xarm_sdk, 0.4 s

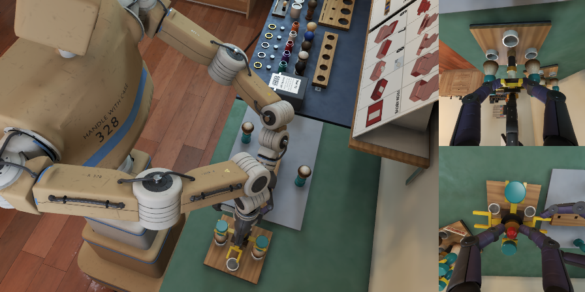R 473 -100 155, 0 -1 -100, -1 100 -1, 22, tips 0 -19 146, 0 19 146. L 475 -33 129, -2 -74 -67, 100 -3 0, 29, tips 0 23 146, 0 -23 146. Base. Camera 507 -470 1151, -16 52 -84, 95 33 2
right.set_servo_cartesian([473.4, -100.4, 155.2, -179.7, 0.2, -179.4])
right.set_gripper_position(145)
right.move_thumb(0.0, -19.2, 145.5)
right.move_index(0.0, 18.9, 145.8)
left.set_servo_cartesian([475.4, -32.9, 128.9, -179.6, 47.8, 88.8])
left.set_gripper_position(199)
left.move_thumb(0.0, 23.5, 145.8)
left.move_index(0.0, -22.6, 146.0)
base.move(0.0, 0.0, 0.0)

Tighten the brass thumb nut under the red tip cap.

right.set_servo_cartesian([473.9, -100.2, 155.7, -179.6, 0.1, -187.0])
right.set_gripper_position(45)
right.move_thumb(0.0, 1.9, 136.3)
right.move_index(0.0, -10.2, 131.8)
left.set_servo_cartesian([475.2, -32.6, 128.7, -179.5, 47.8, 88.9])
left.set_gripper_position(98)
left.move_thumb(0.0, 1.2, 137.0)
left.move_index(0.0, 9.0, 131.3)
base.move(0.0, 0.1, 0.0)
